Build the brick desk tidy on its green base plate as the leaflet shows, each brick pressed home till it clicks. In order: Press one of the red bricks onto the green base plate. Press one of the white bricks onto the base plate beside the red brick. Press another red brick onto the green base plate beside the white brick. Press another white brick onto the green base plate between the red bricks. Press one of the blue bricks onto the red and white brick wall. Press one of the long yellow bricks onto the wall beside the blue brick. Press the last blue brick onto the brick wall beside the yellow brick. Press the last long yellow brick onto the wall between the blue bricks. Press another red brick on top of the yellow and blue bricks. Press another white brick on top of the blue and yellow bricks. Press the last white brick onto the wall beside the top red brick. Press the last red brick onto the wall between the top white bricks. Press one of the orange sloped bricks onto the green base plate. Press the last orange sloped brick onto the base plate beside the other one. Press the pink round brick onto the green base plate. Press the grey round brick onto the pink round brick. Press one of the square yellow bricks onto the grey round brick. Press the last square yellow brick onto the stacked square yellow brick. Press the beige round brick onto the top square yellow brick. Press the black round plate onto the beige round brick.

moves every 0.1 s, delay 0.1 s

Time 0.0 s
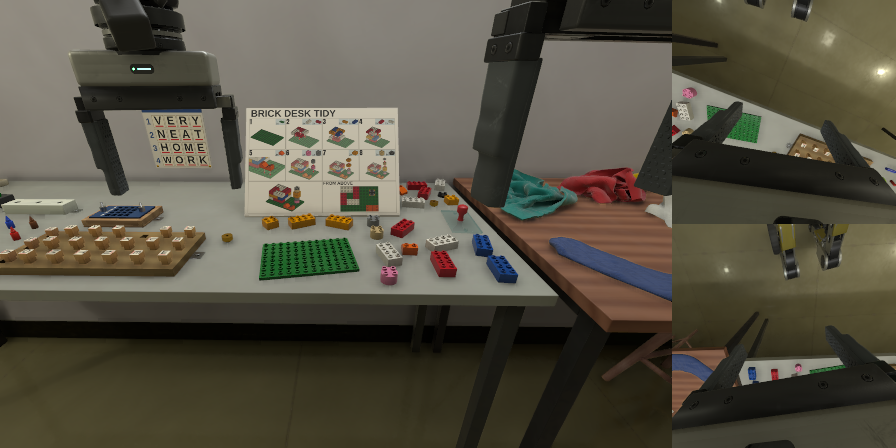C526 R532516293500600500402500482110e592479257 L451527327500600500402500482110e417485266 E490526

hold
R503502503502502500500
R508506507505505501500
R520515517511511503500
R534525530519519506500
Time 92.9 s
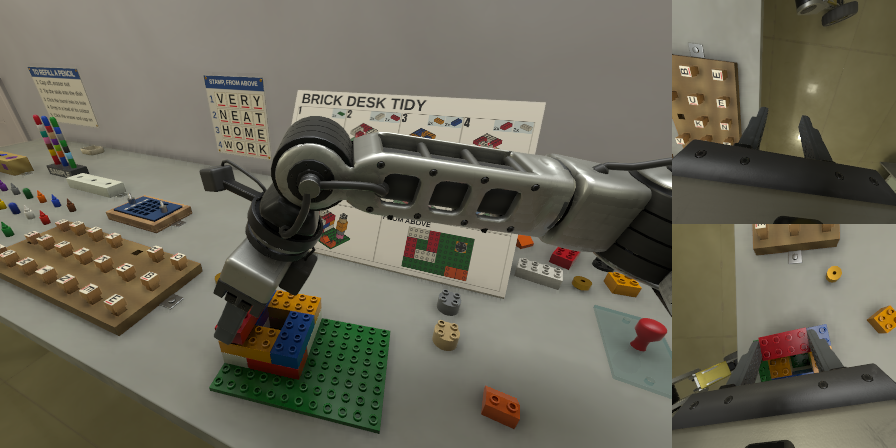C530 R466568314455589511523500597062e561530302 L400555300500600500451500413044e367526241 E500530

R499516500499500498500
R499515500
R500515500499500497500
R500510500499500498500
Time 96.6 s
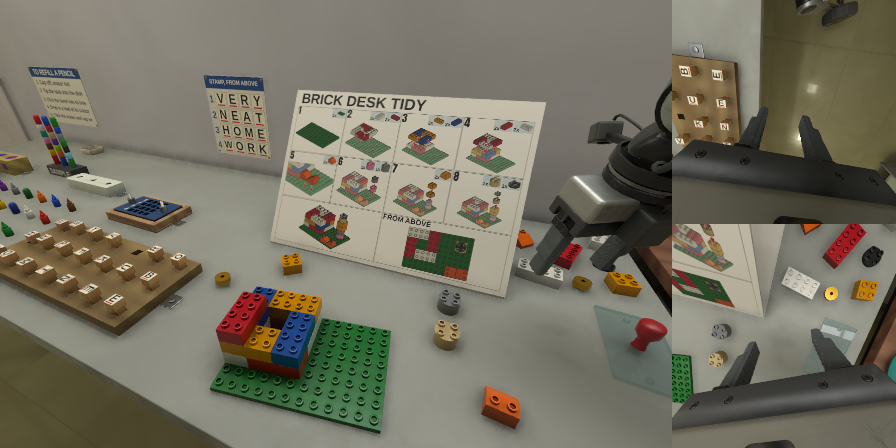C530 R572560329501597526600497506073e617528262 L400555300500600500451500413044e367526241 E500530

R557500540505523497500e496497507
R555501543506523497500
R553504546507523498500
R550510548508523498500
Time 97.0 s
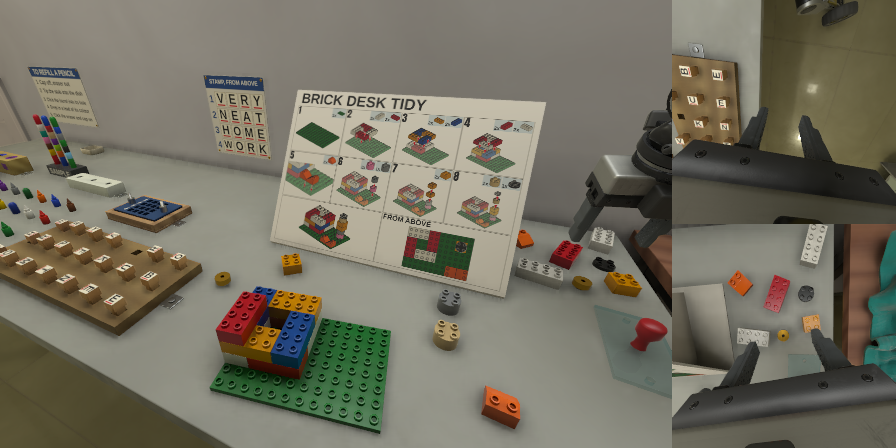C530 R597560346514595529596495472073e615527265 L400555300500600500451500413044e367526241 E500530

R548517549509522498500
R544523548509521498500
R533525537507516498500
R520522524505510498500
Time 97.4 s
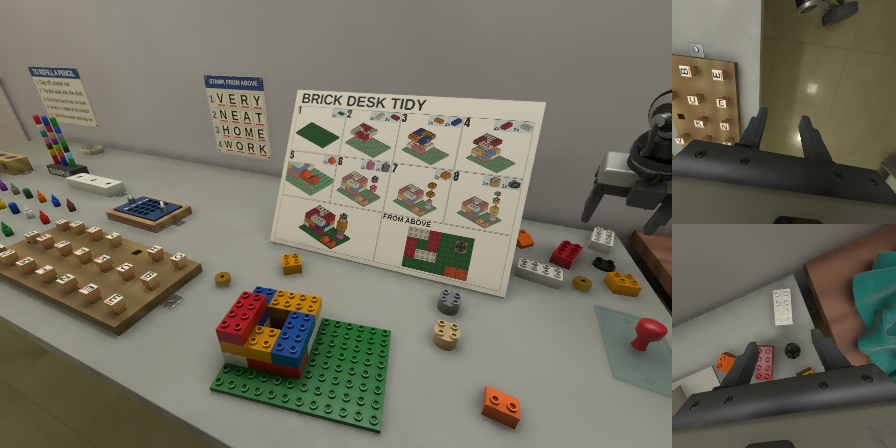C530 R617566365525591533582498442073e607529276 L400555300500600500451500413044e367526241 E500530

R509514512
R502508506
hold
R500501501500500500500
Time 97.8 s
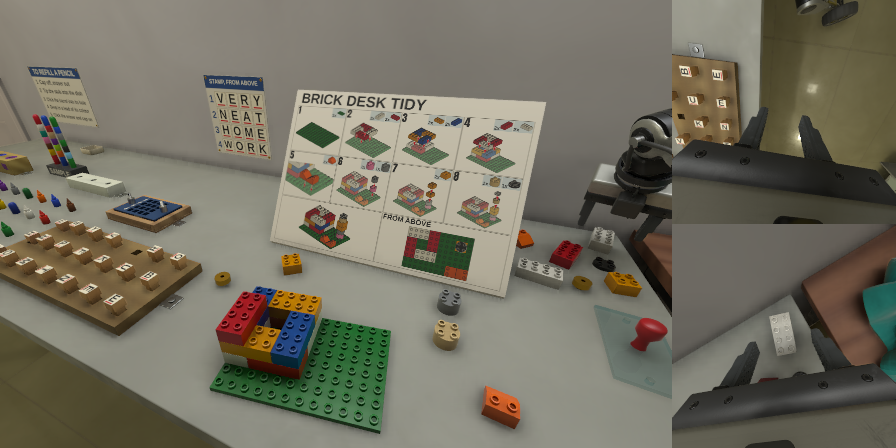C530 R622573372530589534576500435073e603531281 L400555300500600500451500413044e367526241 E500530

R500500500
hold
R499500500500500500477
R500501500
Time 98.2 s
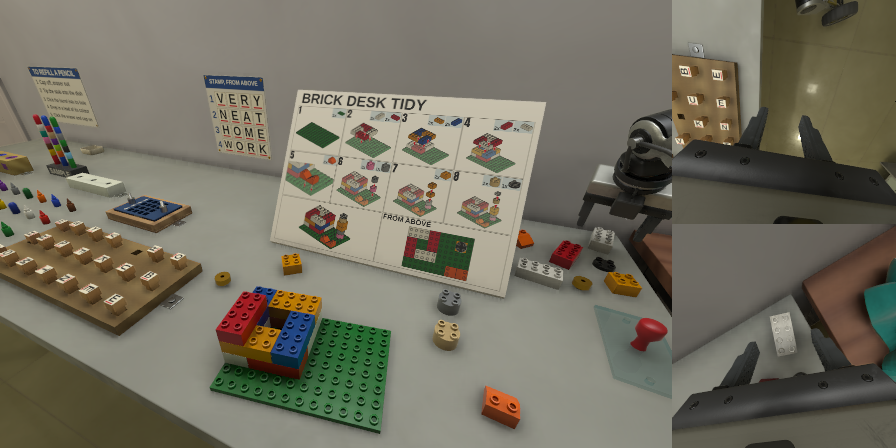C530 R622573372530589534576500435072e603531282 L400555300500600500451500413044e367526241 E500530

R500502500
R500502500
R499503501
R499508501
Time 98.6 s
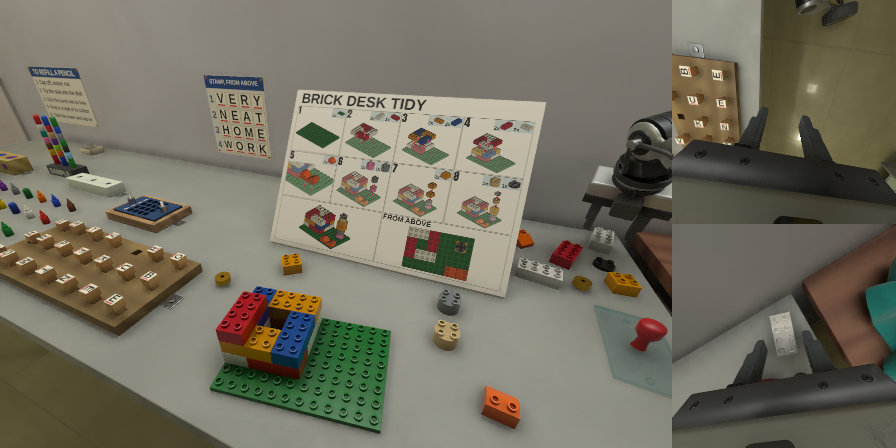C530 R622574372530589534576500435050e603531282 L400555300500600500451500413044e367526241 E500530

R500514500
R501514499
R500511500
R499506500
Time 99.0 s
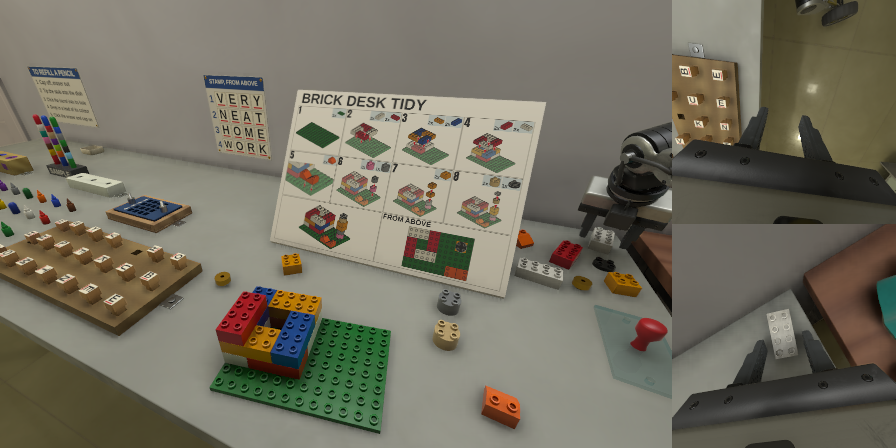C530 R622579372530589534576500435050e603533281 L400555300500600500451500413044e367526241 E500530

R500502500
hold
hold
R499500500500500500460
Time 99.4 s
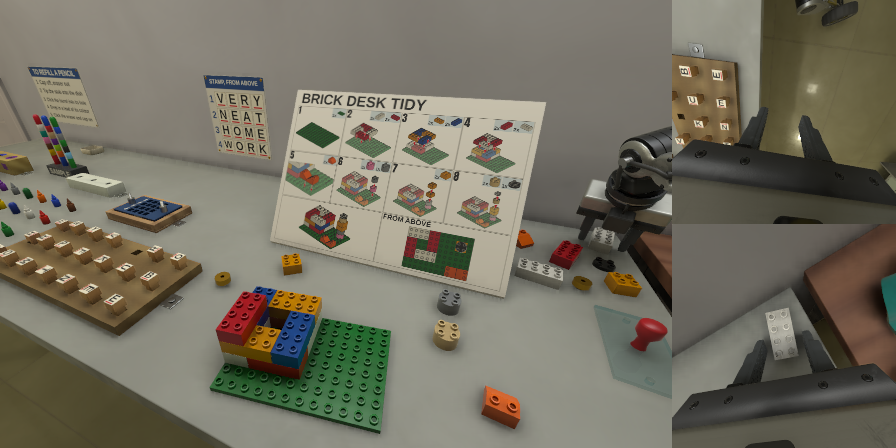C530 R622580372530589534576500435050e603534281 L400555300500600500451500413044e367526241 E500530

R500500500500501500460
R500500500500501500469
hold
hold
hold
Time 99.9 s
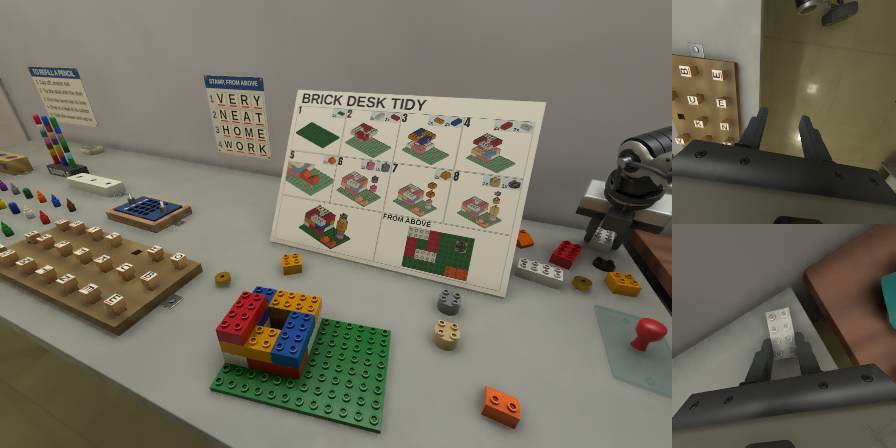C530 R622580372530589534575500434030e603534282 L400555300500600500451500413044e367526241 E500530

R500499500
R500494499500499500500
R497486497500498500500
R489470487498494500500
R479457476495489501500
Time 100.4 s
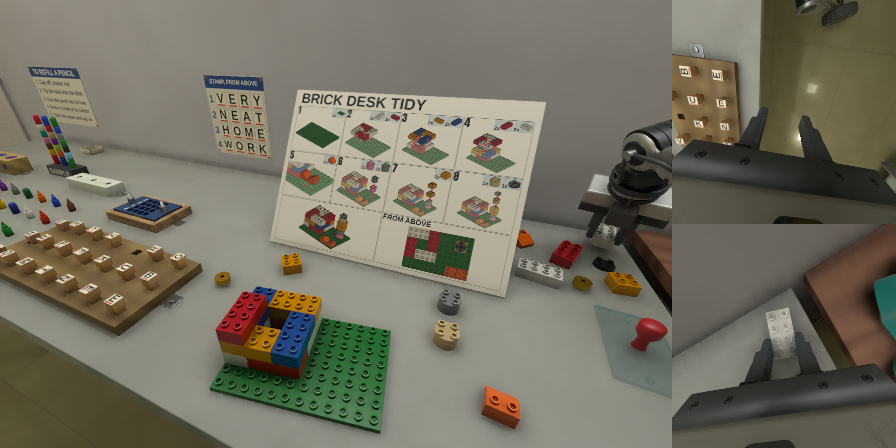C530 R621576371529589534577499436030e604533281 L400555300500600500451500413044e367526241 E500530

R469451465493484501500
R462455460492481501500
R458469458492480501500e514487477
R456484459493479502500e512493481
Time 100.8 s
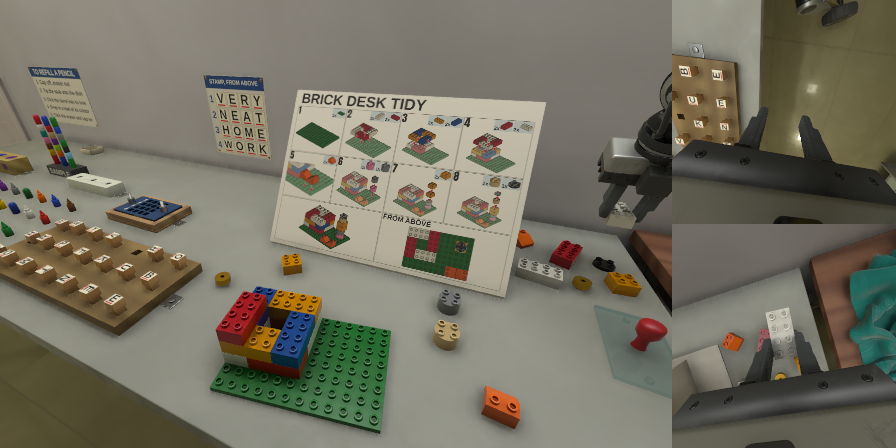C530 R607556356521592532590495457030e611527272 L400555300500600500451500413044e367526241 E500530

R455495461493479502500
R453499463494478502500
R451501466494478502500
R449501468495478503500
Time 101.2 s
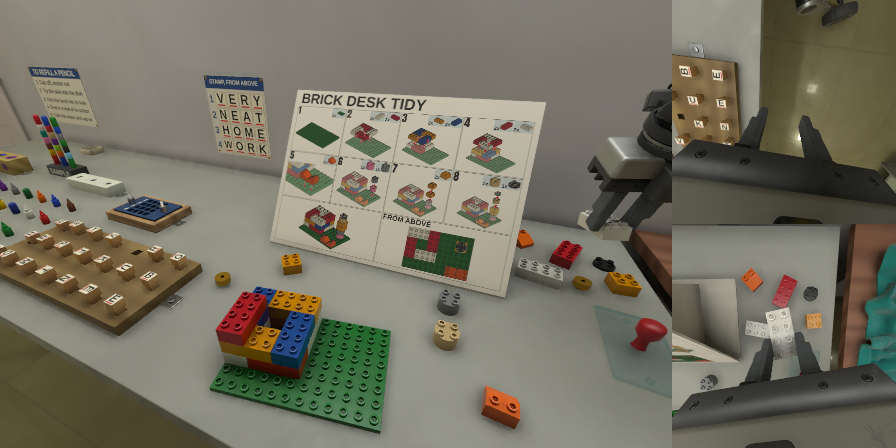C530 R588554340509595529599494487030e615525265 L400555300500600500451500413044e367526241 E500530

R447502471495478503500
R446501473496478503500
R444501476497478503500e494494509
R443501479498478504500e491493513
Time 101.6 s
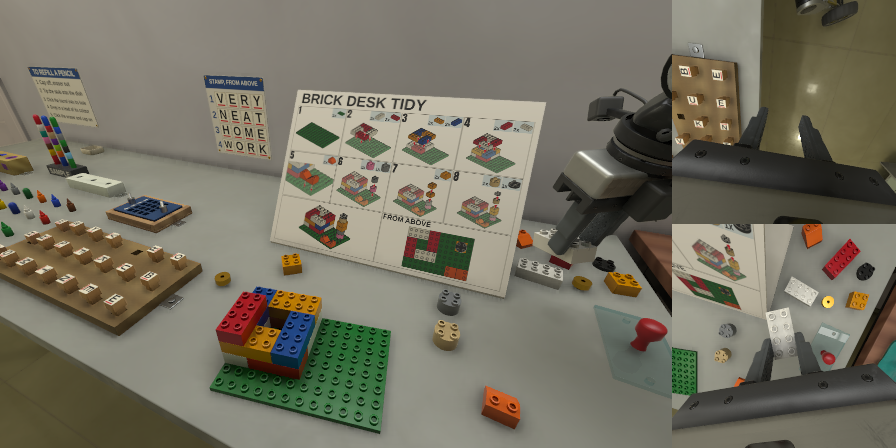C530 R566554328498597525598498519030e615525265 L400555300500600500451500413044e367526241 E500530

R442500482499478504500
R441500485499478504500
R441500488500478504500
R441501491501478504500
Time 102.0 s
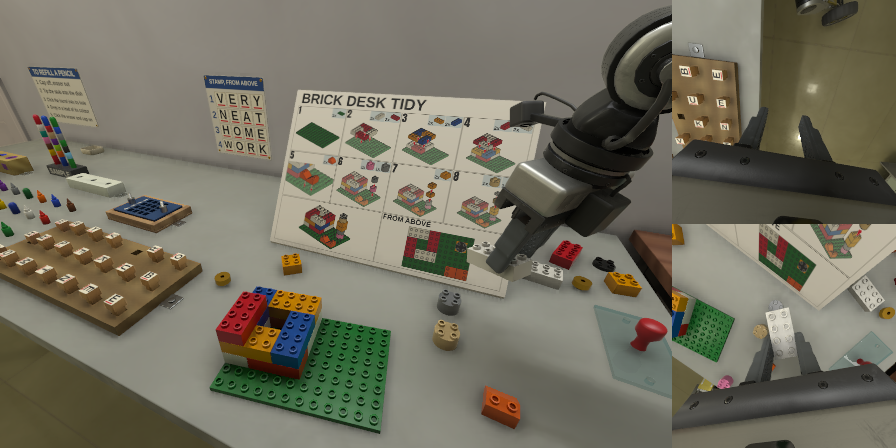C530 R542554320486597521587502549030e610523273 L400555300500600500451500413044e367526241 E500530

R441500494501478504500
R440500497502479505500
R441500500503479505500
R441499503504479505500e465498525
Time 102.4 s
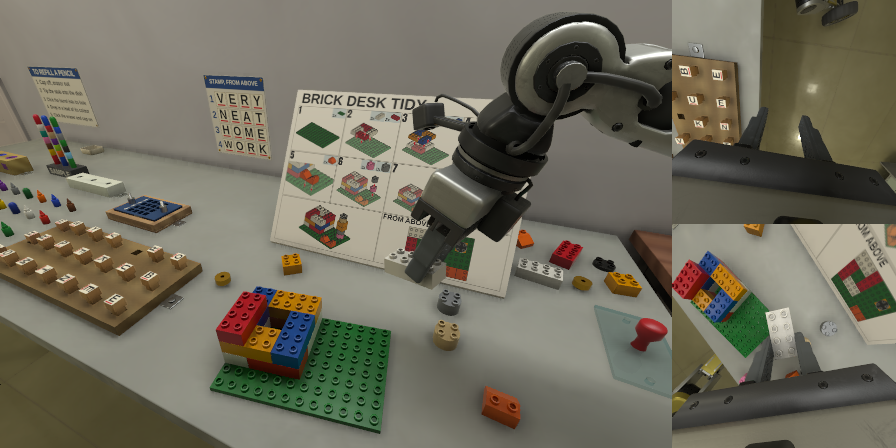C530 R516554318474595516567505574030e598522285 L400555300500600500451500413044e367526241 E500530

R441500506504479505500
R442502508505480505500
R444507510505480506500
R447511511506481506500
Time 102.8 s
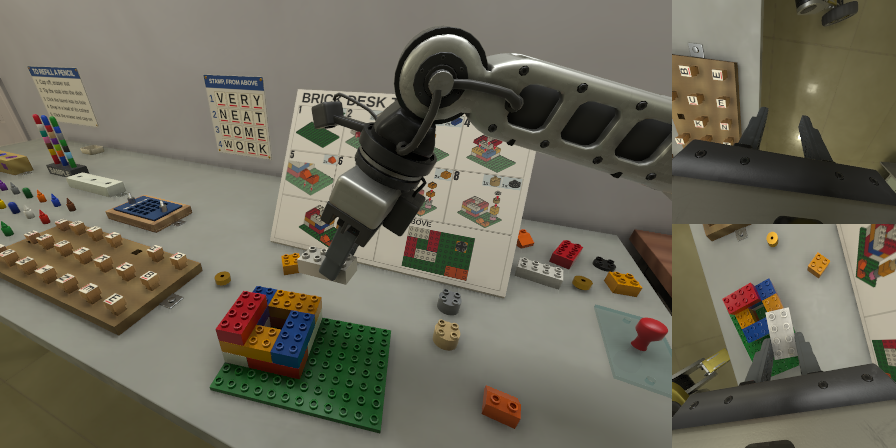C530 R491555320463592512541504591030e581522295 L400555300500600500451500413044e367526241 E500530

R460515509505486504500
R475515507504491503500
R489511504
R497507502
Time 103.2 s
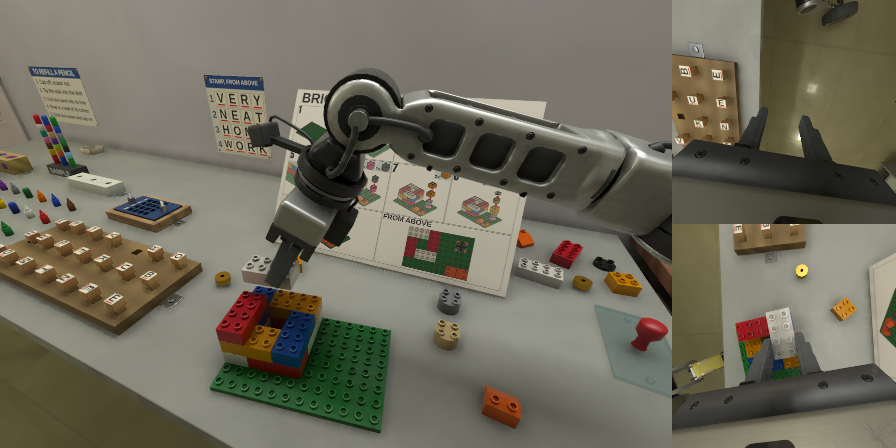C530 R476560323456589510523500597030e569527300 L400555300500600500451500413044e367526241 E500530

hold
hold
hold
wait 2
R500503501
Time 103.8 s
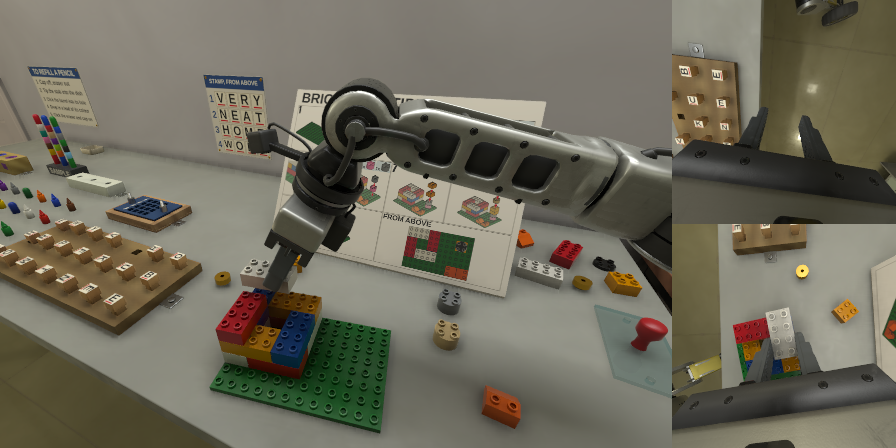C530 R476562323456589510523500597030e568528301 L400555300500600500451500413044e367526241 E500530

R500507502
R500510501
R500510499
R500509498
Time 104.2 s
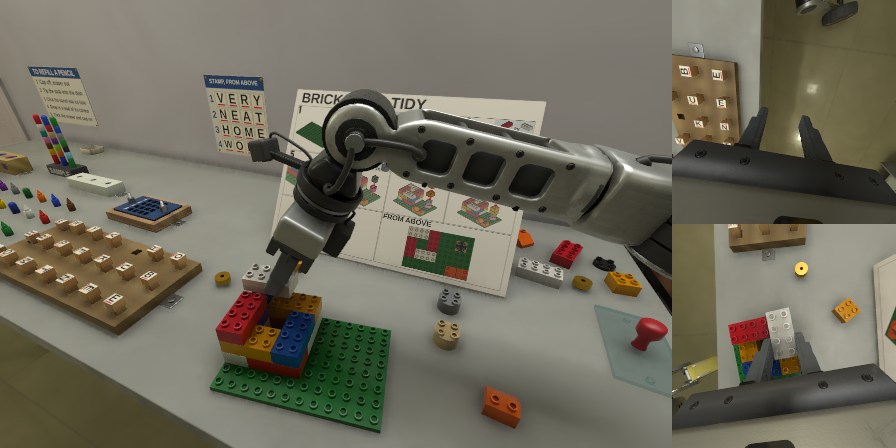C530 R476564324456589510523500597030e569529301 L400555300500600500451500413044e367526241 E500530

R500507499
R500505500
R500504500
R499507500
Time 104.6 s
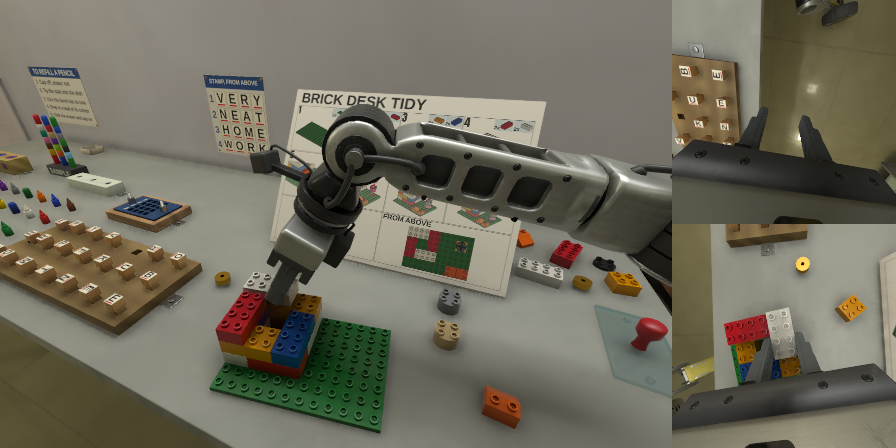C530 R476567324456589510523500597030e569531301 L400555300500600500451500413044e367526241 E500530

R499510500499499499500
R499513500499500497500
R499516500499500496500
R500515499498500496500
